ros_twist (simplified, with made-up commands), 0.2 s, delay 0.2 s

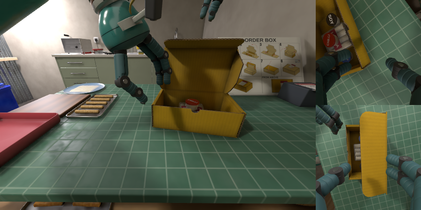R 543 -124 298, 12 25 -96, 98 -19 7, 55, tips 0 -37 145, 12 36 147, -12 36 146. L 446 11 142, 8 -40 -91, -75 58 -32, 55, tips 0 36 146, 12 -35 146, -12 -35 147. Base. Head 0 26. Camera 195 0 219, 90 0 -43, 0 -100 0

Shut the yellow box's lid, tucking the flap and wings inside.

right_twist: {linear: {x: 0.051, y: 0.023, z: -0.011}, angular: {x: 0.01, y: 0.11, z: 0.24}}
right_gripper: {position: 0.056}
right_thumb: {thumb_x: 0.000, thumb_y: 0.000, thumb_z: 0.000}
right_index: {index_x: 0.000, index_y: 0.000, index_z: 0.000}
right_middle: {middle_x: 0.000, middle_y: 0.000, middle_z: 0.000}
left_twist: {linear: {x: 0.118, y: 0.073, z: 0.003}, angular: {x: -0.66, y: 0.62, z: 0.70}}
left_gripper: {position: 0.056}
left_thumb: {thumb_x: 0.000, thumb_y: 0.000, thumb_z: 0.000}
left_index: {index_x: 0.000, index_y: 0.000, index_z: 0.000}
left_middle: {middle_x: 0.000, middle_y: 0.000, middle_z: 0.000}
cmd_vel: {linear: {x: 0.000, y: 0.000}, angular: {z: 0.00}}
head: {pan: 0.00, tilt: 0.00}
